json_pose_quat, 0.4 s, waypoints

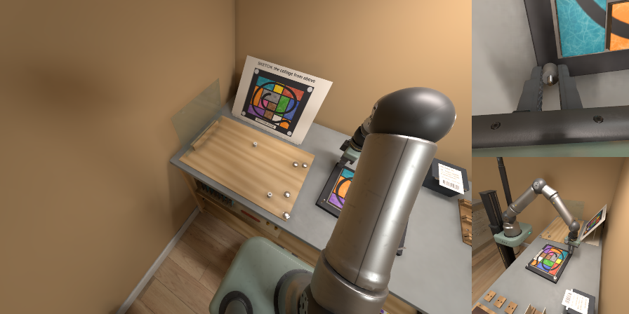R 598 11 38, 0 0 -100, -99 15 0, 16. Base. Camera -6 188 690, 49 30 -82, 53 -85 0
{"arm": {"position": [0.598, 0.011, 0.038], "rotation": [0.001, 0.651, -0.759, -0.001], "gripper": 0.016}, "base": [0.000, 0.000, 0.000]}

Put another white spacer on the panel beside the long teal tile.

{"arm": {"rotation": [0.001, 0.651, -0.759, 0.000], "gripper": 0.031}}
